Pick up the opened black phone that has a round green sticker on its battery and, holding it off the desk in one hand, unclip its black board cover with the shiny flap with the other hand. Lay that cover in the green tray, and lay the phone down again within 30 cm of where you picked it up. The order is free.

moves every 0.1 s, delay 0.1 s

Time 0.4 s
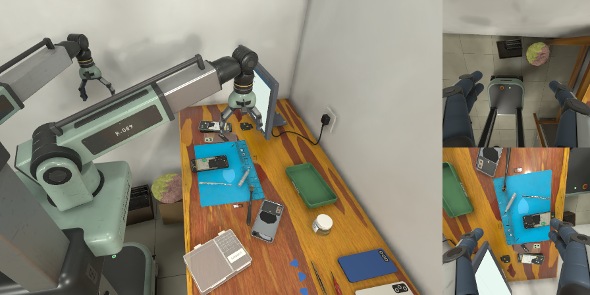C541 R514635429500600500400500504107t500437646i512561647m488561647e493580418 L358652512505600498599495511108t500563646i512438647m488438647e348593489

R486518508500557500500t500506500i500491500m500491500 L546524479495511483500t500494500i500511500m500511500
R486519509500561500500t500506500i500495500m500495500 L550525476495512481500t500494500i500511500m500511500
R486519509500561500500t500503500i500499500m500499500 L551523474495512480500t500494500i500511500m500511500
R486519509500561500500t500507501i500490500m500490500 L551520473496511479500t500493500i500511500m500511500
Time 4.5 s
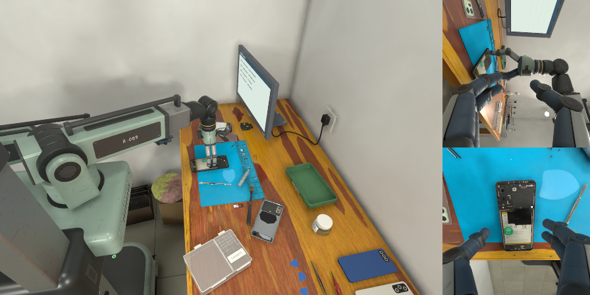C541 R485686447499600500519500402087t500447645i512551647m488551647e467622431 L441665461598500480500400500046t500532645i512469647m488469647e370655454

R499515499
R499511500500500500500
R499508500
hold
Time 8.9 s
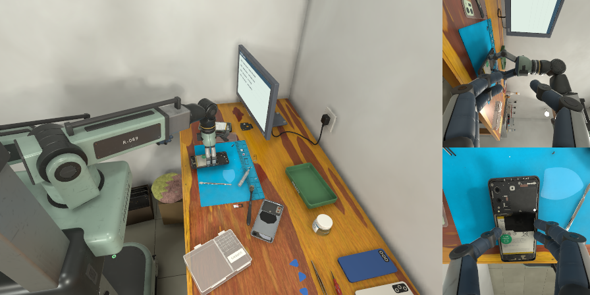C541 R485685448500600500521500402053t500467646i512537647m488538647e467619431 L442665461598500480500400500046t500532645i512469647m488469647e370655454

R497480510500477500500
R497481511500474500500
R497482512500474500500
R497482512500474500500 L500499500
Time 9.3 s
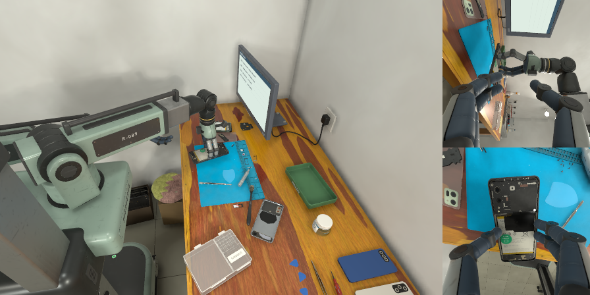C541 R485678451500600500548500412053t500467646i512537647m488538647e466614435 L442665461598500480500400500046t500532645i512469647m488469647e370655454

R497482512500473500500 L506500499
R497483512500473500500 L513501497
R497483512500473500500 L522502495
R497482511500474500500 L528503494
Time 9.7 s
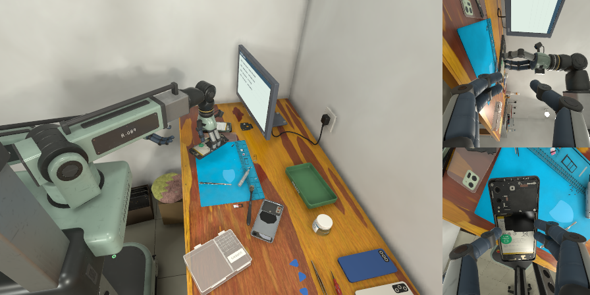C541 R484672456500600500574500433053t500467646i512537647m488538647e466609438 L445666460598500480500400500046t500532645i512469647m488469647e373656453

R497482511500474500500 L532503493
R497482511500474500500 L532503493
R496483512500473500500 L528502494
R496484511500475500500 L521502495
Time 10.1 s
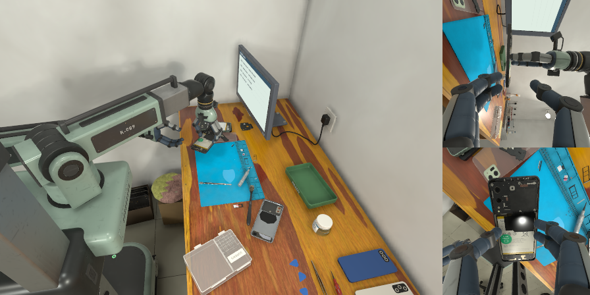C541 R483666460500600500592500461053t500467646i512537647m488538647e465605442 L456667458598500480500400500046t500532645i512469647m488469647e384657452

R497488508500483500500 L512501497
hold
hold
hold
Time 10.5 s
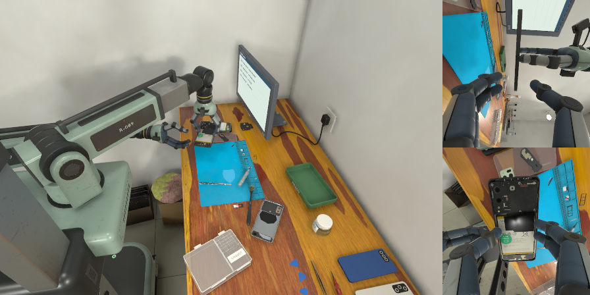C541 R482663462500600500598500480053t500467646i512537647m488538647e465603444 L461668457598500480500400500046t500532645i512469647m488469647e387658451

L510498498t500496501i500505500m500505500
L521498496
L529498494t500495500i500506500m500506500
L530498494t500494500i500506500m500506500
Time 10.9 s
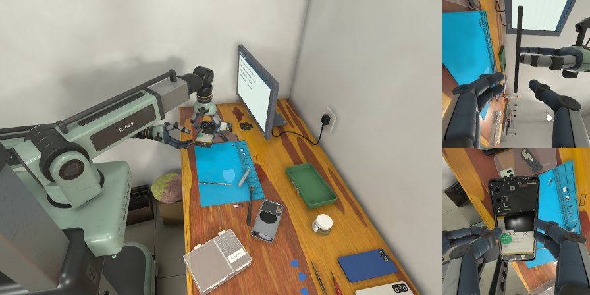C541 R482663462500600500598500480053t500467646i512537647m488538647e465603444 L466668456598500480500400500039t500529646i512473647m488473647e392658451

L530498494t500494500i500506500m500506500
L528498494t500495500i500506500m500506500
L519498496t500494500i500506500m500506500
L509499498t500494500i500506500m500506500
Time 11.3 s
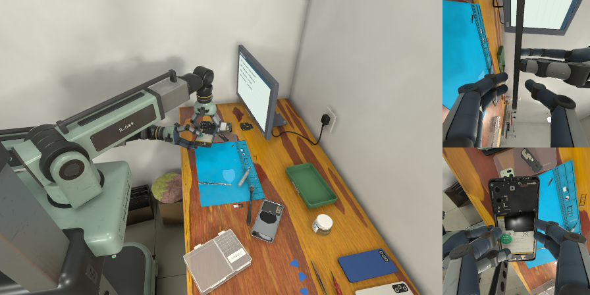C541 R482663462500600500598500480053t500467646i512537647m488538647e465603444 L477667454598500480500400500025t500522646i512480647m488480647e401658450

Lt500494500i500506500m500506500
Lt500494500i500506500m500506500
Lt500494500i500506500m500506500
Lt500494500i500506500m500506500
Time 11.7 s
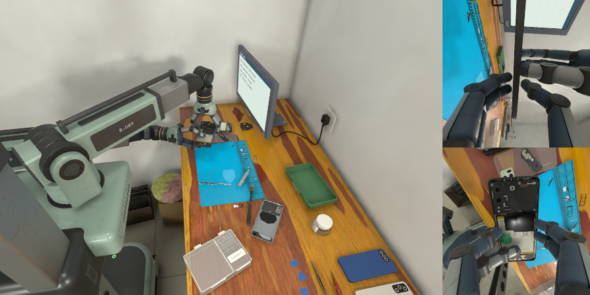C541 R482663462500600500598500480053t500467646i512537647m488538647e465603444 L478667454598500480500400500011t500514646i512487647m488487647e402658449

Lt500494500i500506500m500506500
R499498500 Lt500499499i500502499m500502499
Lt500490495i500508496m500508496
Lt500478487i500518491m500518491
L499498500t500467478i500527485m500527485
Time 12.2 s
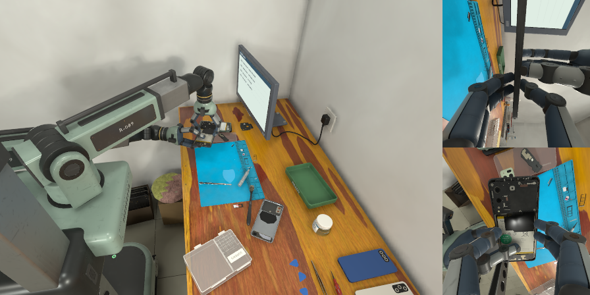C541 R482663462500600500598500480053t500467646i512537647m488537647e465602444 L478667454598500480500400500002t500509645i512491646m488491646e402658449

Lt500465475i500529483m500529483
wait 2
Rt500532490i500473496m500473496 Lt500467476i500529483
Rt500519497i500485500m500486500
Rt500493505i500507503m500505503
Rt500466502i500529500m500527501
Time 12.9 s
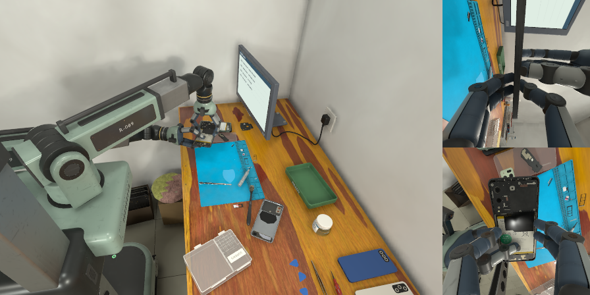C541 R482663462500600500598500480053t500467647i512537649m488537649e465602444 L478667454598501480501400500001t500509644i512491646m488491646e402658449

Rt500459498i500534499m500532499 Lt500467477
Rt500470496i500528496m500526497
Rt500487497i500514497m500514497
R499499500t500495498m500509498 Lm500529483
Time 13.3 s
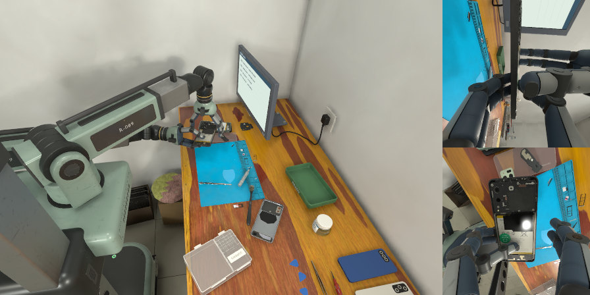C541 R482663462500600500598500480123t500429647i512570648m488567648e465602444 L478667454598500480500400500001t500508644i512491646m488491646e402658449

Rt500496499m500505499
Rt500500499i500498499m500499499
R500497503498500497500t500512500i500488500m500488500 Li500530482
R501495508496500493500t500512500i500488500m500488500
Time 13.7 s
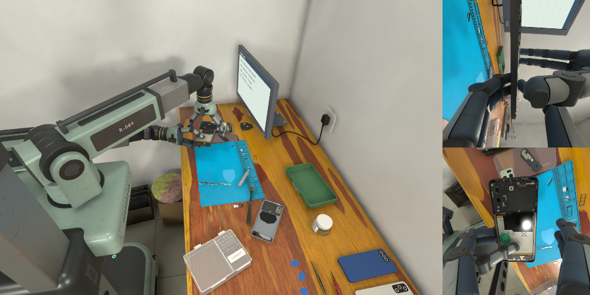C541 R483663462501600499598499480122t500429646i512569647m488569647e465602444 L478667454598500480500400500001t500508644i512491646m488491646e402658449

R501494509496501492500t500511500i500489500m500489500
R500494506t500507500i500489500m500489500
R499496502499500498500t500506500i500489500m500489500
R499497500t500505500i500489500m500489500
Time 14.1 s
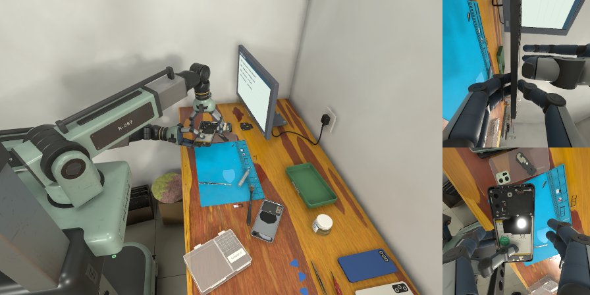C541 R483661465508600496597492479097t500441646i512556647m488555647e462601448 L478667454598500480500400500001t500508644i512491646m488491646e402658449

R499498500t500506499i500489498m500489498
Rt500507499i500489493m500489493 Lt500468478
Rt500508499i500488488m500488488
R499499500t500509498i500493491m500493491
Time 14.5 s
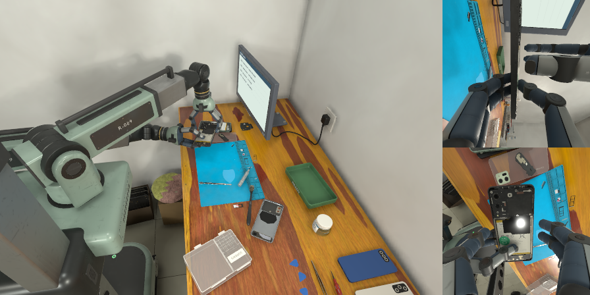C541 R483661465508600495598491480074t500449645i512541642m488540642e462601448 L478667454598500480500400500001t500508644i512491646m488491646e402658449

R499500500t500509494i500496493m500496493
R499501500t500509491i500497495m500497495
R499501500t500509489
R499501500t500505494
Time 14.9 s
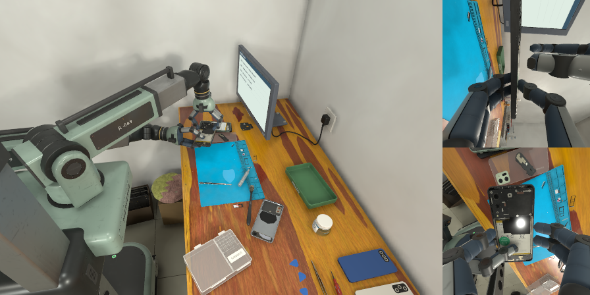C541 R483661465508600495598491480055t500461638i512533633m488533633e462602448 L478667454598500480500400500001t500508644i512491646m488491646e402658449

R499501500t500503496
R499502500t500502499i500499500
R499502500t500503502i500496499m500497499
R499503499t500499500i500501500m500501500
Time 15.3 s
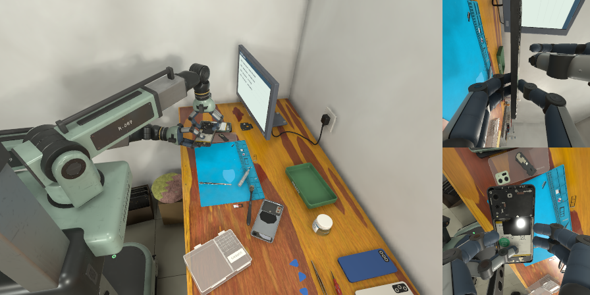C541 R483662465508600495598491480049t500466633i512532632m488532632e462603448 L478667454598500480500400500001t500508644i512491646m488491646e402658449

R499503499499500500500t500499498i500501500m500501500
R500503499498500500500t500500497
R500503500498501501500
R499504500497501501500
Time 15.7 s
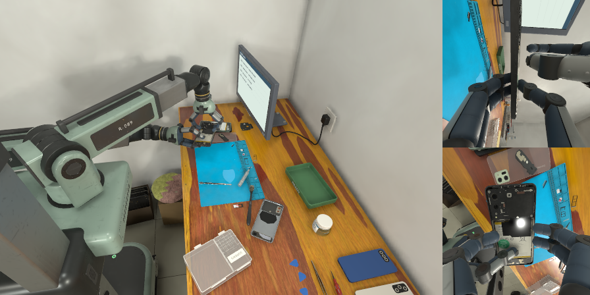C541 R484664464508600494598491480049t500466631i512532631m488533631e463604449 L478667454598500480500400500001t500508644i512491646m488491646e402658449

R499504500
R499504500497500500500
R500504500
R500504500498500500500
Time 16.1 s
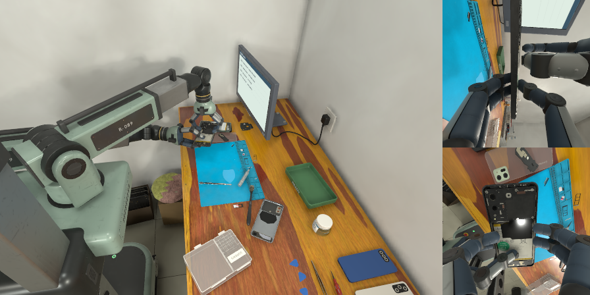C541 R484666464507599491597492479049t500466631i512532631m488533631e463606451 L478667454598500480500400500001t500508644i512491646m488491646e402658449

R499503500498500500500
R499503500498500501500 Lt500468479
Li500531481
R499501499499500500500
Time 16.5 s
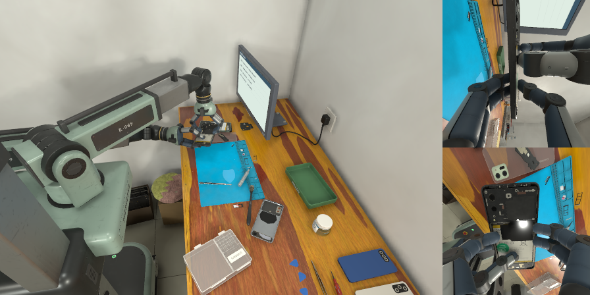C541 R484667464506599488598492479049t500466631i512532631m488533631e464607452 L478668454598500480500400500001t500508644i512490647m488491646e402658449

Li500532481
hold
Ri500501501
R499499500t500502499i500498500m500497500 Lt500469479
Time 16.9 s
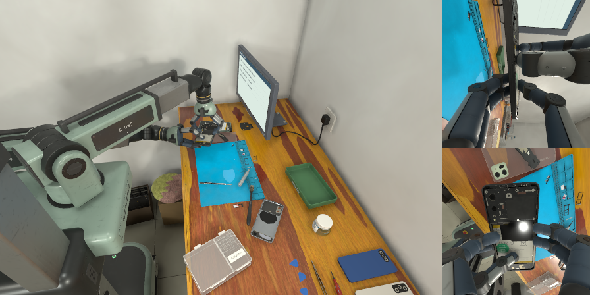C541 R484668464506599488597491479049t500467631i512532631m488533631e464607452 L478668454598500480501400500001t500508644i512490647m488491646e402658449

Rt500504499i500495499m500495499 Li500532480
Rt500504499
Ri500495500m500501500
Rt500503499i500499499m500499499
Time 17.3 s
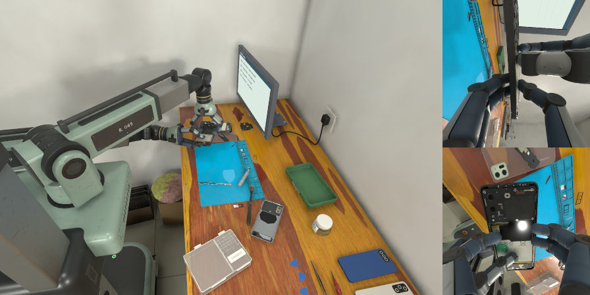C541 R484668464506599488597491479044t500469630i512530631m488530631e464607452 L478667454598500480501400500001t500508644i512490647m488491646e402658449

Rt500505499i500497499m500497499
Rt500507498i500495498m500495498
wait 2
Rt500508497i500494498m500494498
Rt500511496i500491497m500491497
Rt500512496i500490497 Li500532480
Rm500490497
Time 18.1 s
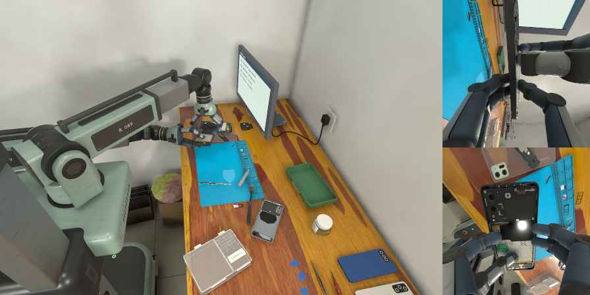C541 R484668464506599488597491480044t500470630i512530631m488531631e464607452 L478667454598500480501400500001t500508644i512490647m488491646e402658449

Lt500469480
Rt500508497
hold
hold
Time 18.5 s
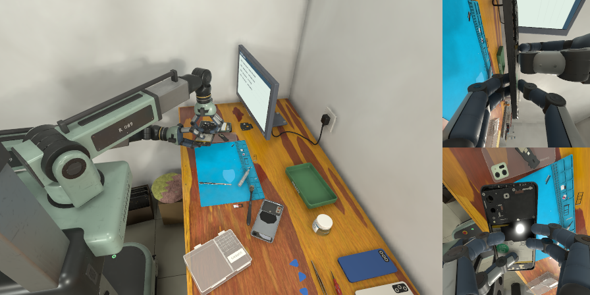C541 R484668464506599488597491479033t500475629i512530631m488521628e464607452 L478667454598500480501400500001t500508644i512490647m488492646e402658449

Ri500491498m500500501
R499498500t500505498m500501501
R499496500i500492498
R499494500m500501501
R499494500t500504499m500501501
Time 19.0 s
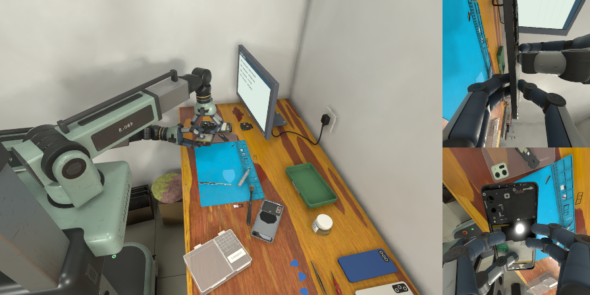C541 R484667464506599488597491479033t500475629i512530631m488521629e464606452 L478667454598500480501400500001t500508644i512490646m488492646e402658449

R498493500
R498493500i500493498m500501500 Li500532480
R498491500t500503498
R499487500503500502500
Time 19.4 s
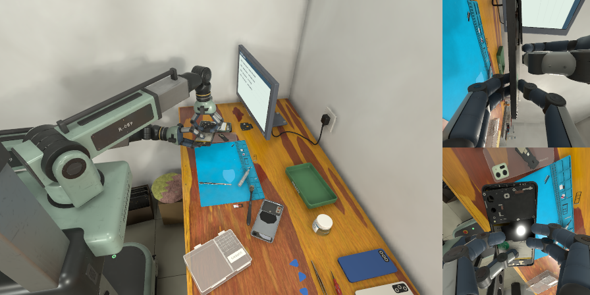C541 R483665464506599488597491479034t500475630i512530631m488522629e464604452 L478667454598500480500400500001t500509644i512490646m488491646e402658449

R499483500507500503500
R500481499509501504500
R504482496509502503500
R519489489508506501500
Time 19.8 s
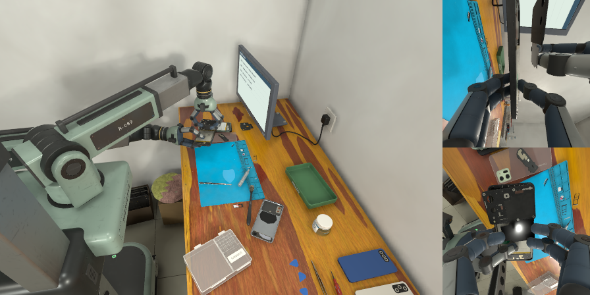C541 R484659464502600496598497478034t500475629i512530631m488523629e466599447 L478667454598500480500400500001t500509644i512490646m488491646e402658449

R536498480507512499500
R551505474506516497500
R557509470505518496500
R560510468505519495500 Lt500469480
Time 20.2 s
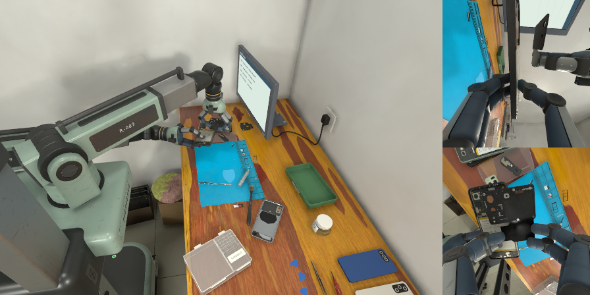C541 R497659457504600504593498464034t500475629i512530631m488523629e478600437 L478667454598500480500400500001t500509644i512490646m488491646e402658449

R560510468504520495500
R560510468504520494500
R560510468504520494500 Lm500529482
R559511468505519494500
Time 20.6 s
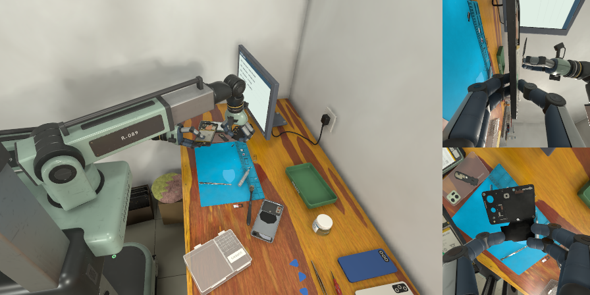C541 R520663446511599508581496442034t500475629i512530631m488523629e494604427 L478667454598500480500400500001t500509644i512490646m488491646e402658449

R560510468505519495500
R560510468505519494500
R560510468504519494500
R559512468504519494500
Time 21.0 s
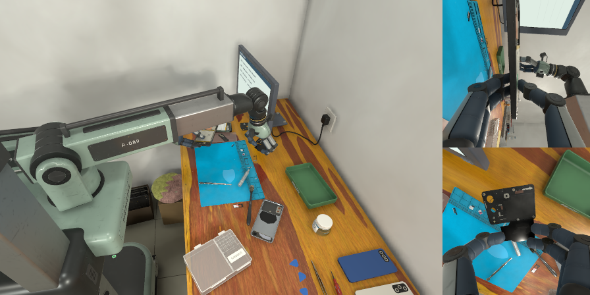C541 R543668434519598510565496424034t500475629i512530631m488523629e510608417 L478667454598500480500400500001t500509644i512490646m488491646e402658449

R559513469505519494500 Li500532479
R557519470505519494500
R553524472504517495500
R544523477503514495500
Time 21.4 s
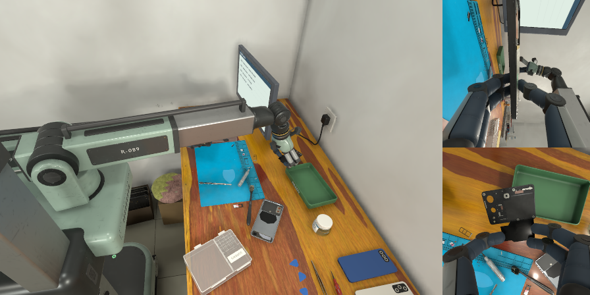C541 R567675422528595510542497409034t500475629i512530631m488523629e525615408 L478667454598500480500400500001t500509644i512490646m488492646e402658449

R534520481502511496500
R528517485502509496500
R524515487502508497500
R516510492
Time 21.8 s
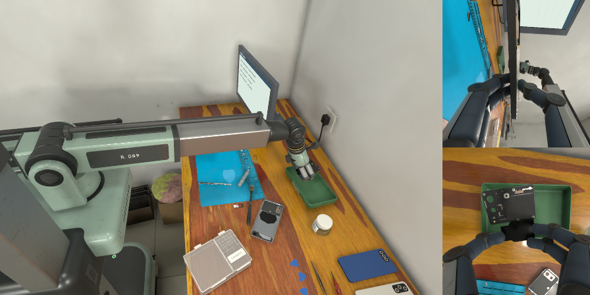C541 R578682416533594509531498405034t500475629i512530631m488523629e534622404 L478667454598500480500400500001t500509644i512490646m488492646e402658449

R507503496501503499500
hold
hold
hold
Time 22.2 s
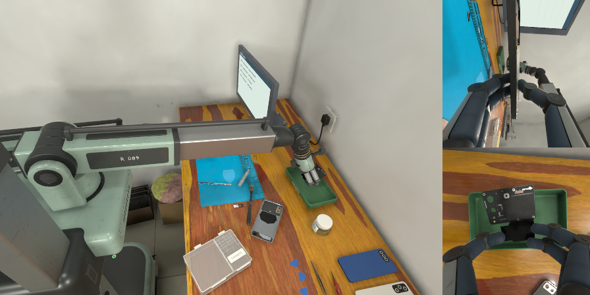C541 R581684415534593509527499404034t500475629i512530631m488523629e535624403 L478667454598500480500400500001t500509644i512490646m488492646e402658449

hold
hold
Lt500470480
R499498501 Lt500470481
hold
Li500532479
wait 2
R499502500
R500507499
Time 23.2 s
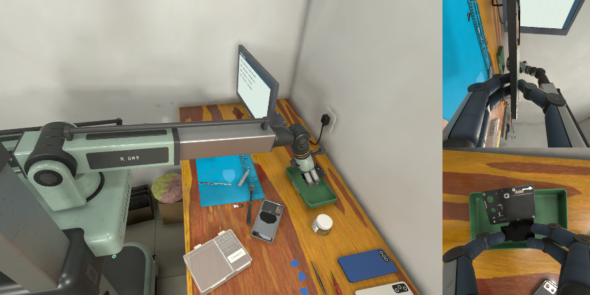C541 R581684415535593509527499404034t500475629i512530631m488523629e535624403 L478667454598500480500400500001t500509644i512490646m488492646e402658449

R501513499500501500500
R502517499
R501518499
R501516499500501499500
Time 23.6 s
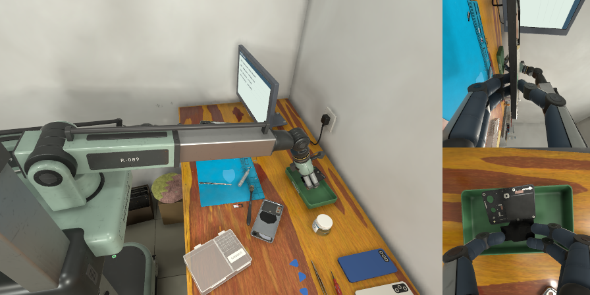C541 R582691415535593509527499404034t500475629i512530631m488523629e536629403 L478667454598500480500400500001t500509644i512490646m488492646e402658449

R500513499
R499511500
R499507500
R499505500
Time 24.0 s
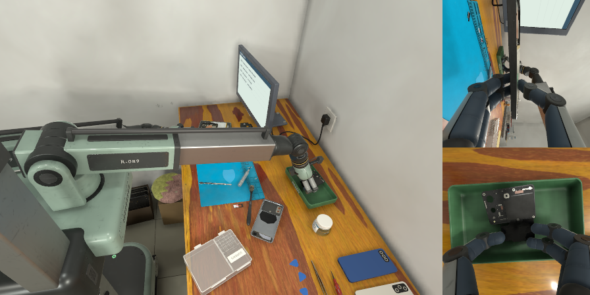C541 R582695414535593509526499403034t500475629i512530631m488523629e536633403 L478667454598500480500400500001t500509644i512490646m488492646e402658449

hold
hold
Li500533479
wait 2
R498496500t500502501i500495500m500502502
R498494500t500495510i500503508m500510510
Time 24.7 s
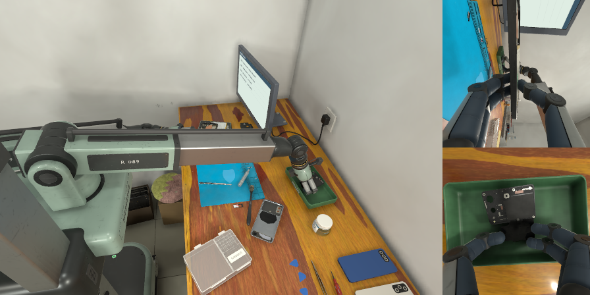C541 R582696414535593509526499403034t500474630i512529631m488523630e536634403 L478667454598500480500400500001t500509644i512490646m488492646e402658449

R497491500t500483515i500513514m500519515
R496489500t500480513i500517513m500520514
R495489499i500513507m500517509
R496489499i500508503m500514505
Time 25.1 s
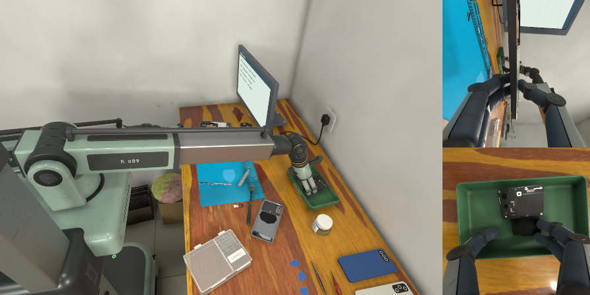C541 R581693414535593509526499403071t500456645i512545646m488544646e535631403 L478667454598500480500400500001t500509644i512490646m488492646e402658449

R497485499i500502501m500505501
R498479500i500499500m500499500
R498472500t500499499m500497499
R499469500
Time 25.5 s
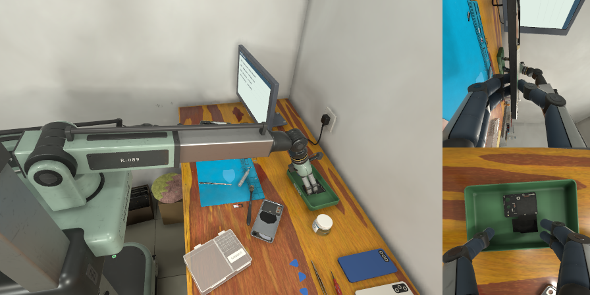C541 R580686414535593509526499403076t500454645i512547647m488547647e534626403 L478667454598500480500400500001t500509644i512490646m488492646e402658449

R499476500t500499500i500499500
hold
hold
hold
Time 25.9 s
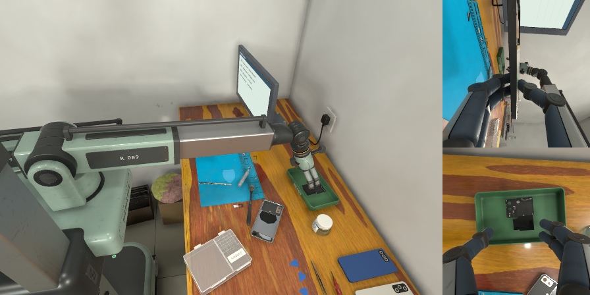C541 R580681414535593509526499403076t500453645i512546647m488546646e534621402 L478667454598500480500400500001t500509644i512490646m488492646e402658449

hold
Rt500496501i500504501m500504501 Lt500470482
Rt500486503i500513502m500513502
Rt500480502i500519501m500522501
Rt500478499i500520499m500519500 Lt500470481m500529482
Ri500515498m500515498
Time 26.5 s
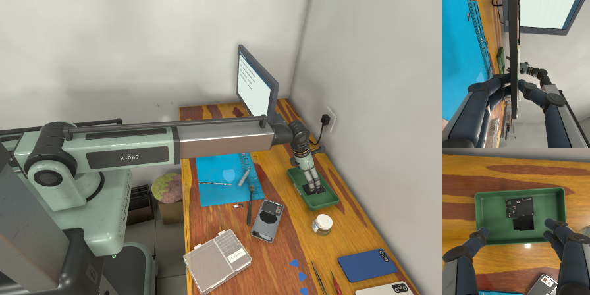C541 R580681414535593509526499403109t500436648i512562649m488564648e534621402 L478667454598500480500400500001t500509644i512491646m488492646e402658449

Rt500492498
hold
hold
R489493506499497501500t500505500i500494500m500494500
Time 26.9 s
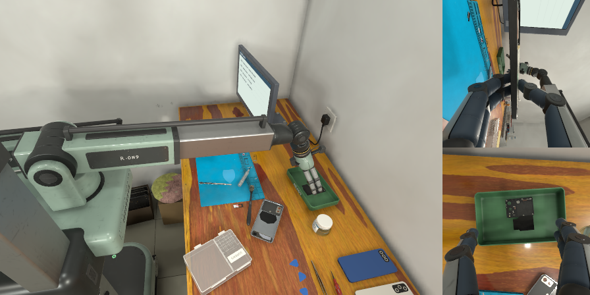C541 R580681414535593509526499403126t500425646i512573647m488574647e534621402 L478667454598500480500400500001t500509644i512491646m488492646e402658449

R477487512497493502500t500512500i500488500m500488500
R461478520496488503500t500511500i500489500m500489500
R450473525495485504500t500509499i500490499m500490499
R443469529495483505500t500507499i500497499m500496499
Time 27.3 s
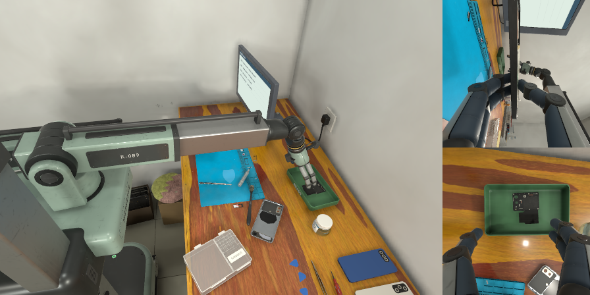C541 R571676419532594509535497407108t500436646i512561647m488562647e525615407 L478667454598500480500400500001t500509644i512491646m488492646e402658449

R441469529494482505500i500497500m500496500
R441468529494481505500t500498501i500497501m500497501
R441469530494481505500t500499500i500498500m500498500
R442469530494482504500i500498500m500498500
